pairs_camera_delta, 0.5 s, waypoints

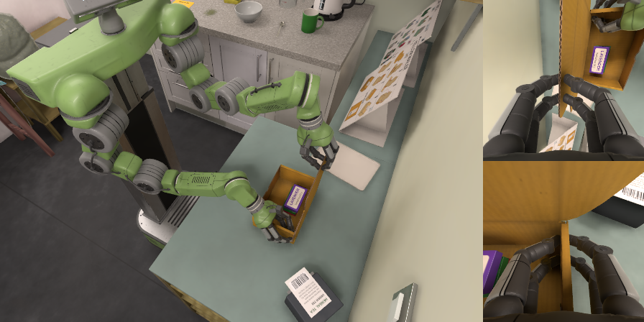R 154 251 974, 67 69 26, -47 68 -56, 2, tips 19 -8 146, 18 10 146, -18 8 145, -18 -10 145. L 237 2 849, 36 68 64, -81 -10 57, 0, tips 18 6 146, 18 -7 146, -18 -8 146, -18 6 146. Base. Camera 976, -4 -59 -81

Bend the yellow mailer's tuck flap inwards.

R: position x=+0 y=+0 z=+0 grip=-2 thumb thumb_x=+0 thumb_y=+29 thumb_z=-18 index index_x=+0 index_y=-44 index_z=-32 middle middle_x=+0 middle_y=-45 middle_z=-40 ring ring_x=+0 ring_y=+45 ring_z=-38 | L: position x=-13 y=-3 z=+6 rotation rx=-7.4 ry=+12.0 rz=-8.2 thumb thumb_x=+0 thumb_y=-31 thumb_z=-23 index index_x=+0 index_y=+43 index_z=-37 middle middle_x=+0 middle_y=+44 middle_z=-37 ring ring_x=+0 ring_y=-42 ring_z=-36
